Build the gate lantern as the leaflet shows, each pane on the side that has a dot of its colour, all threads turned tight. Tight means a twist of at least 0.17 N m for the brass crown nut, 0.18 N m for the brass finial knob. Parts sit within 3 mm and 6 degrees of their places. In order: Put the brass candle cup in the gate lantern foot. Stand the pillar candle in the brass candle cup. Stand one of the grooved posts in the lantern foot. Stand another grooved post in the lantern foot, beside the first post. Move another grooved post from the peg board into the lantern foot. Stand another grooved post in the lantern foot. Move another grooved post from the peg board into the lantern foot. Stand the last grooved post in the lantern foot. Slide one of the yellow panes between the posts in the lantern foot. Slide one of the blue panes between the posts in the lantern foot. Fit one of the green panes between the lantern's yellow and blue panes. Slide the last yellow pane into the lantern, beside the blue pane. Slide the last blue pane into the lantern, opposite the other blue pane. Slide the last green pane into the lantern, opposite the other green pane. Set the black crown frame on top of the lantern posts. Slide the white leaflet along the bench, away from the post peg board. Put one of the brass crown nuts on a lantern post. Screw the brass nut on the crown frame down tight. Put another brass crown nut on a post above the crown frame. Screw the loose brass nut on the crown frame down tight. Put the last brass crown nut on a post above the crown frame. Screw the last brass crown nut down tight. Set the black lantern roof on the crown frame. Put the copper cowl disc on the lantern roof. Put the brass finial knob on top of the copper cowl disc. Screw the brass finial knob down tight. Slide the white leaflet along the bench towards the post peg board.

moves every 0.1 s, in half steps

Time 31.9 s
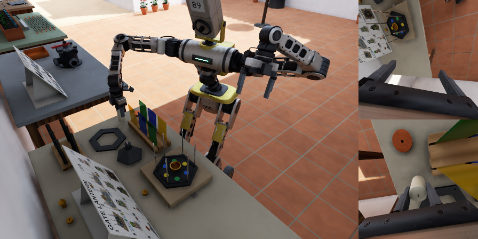C538 R412700523500600500565500424039e414621590 L565619439479592468595528517110e636607471

R508406490500496500500
R517392483500492500500
R524386477500490500500e502464489
R531386470502486500500e502456475
R538392462502482500500
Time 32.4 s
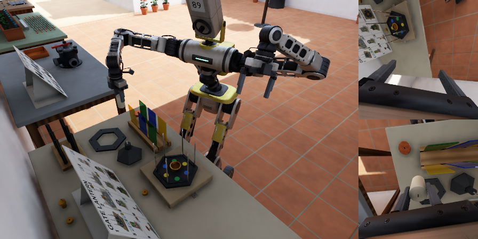C538 R418670517499600500572501431039e415613590 L565619439479592467595528517110e636607471

R555414447500474498500
R572436430500466500500
R581454420500462500500
R584462417500462500500e519458403
R584464417500462500500e527460403
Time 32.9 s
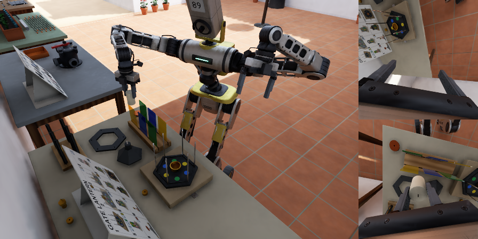C538 R438655497499600500590501457039e417602569 L565619439479592467595527517110e636607471

R584464417500460500500e535466402
R586464417500460498500e541474403
R584464417498462498500e548476408
R578468425498464500500
R567472435500468500500
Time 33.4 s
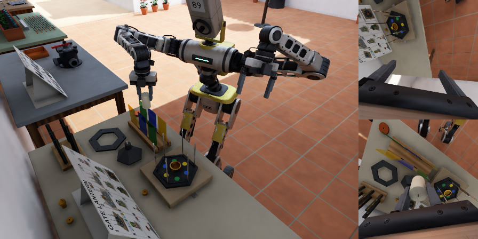C538 R460646476499600500600501492039e429595543 L565619439479592467595528517110e636607471

R554478449500476500500
R538484462498482500500
R519490480
hold
hold
